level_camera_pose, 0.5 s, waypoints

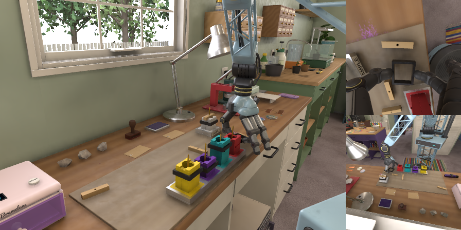R 254 384 868, -1 100 0, 58 1 -82, 48, tips 0 -37 159, 30 109 168, 0 35 161, -30 110 167. Camera 415, 0 32 95, 100 -1 0
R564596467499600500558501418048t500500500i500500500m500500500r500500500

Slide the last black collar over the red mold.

R559575457499600500567501425034t500505499i500485508m500492498r500488507
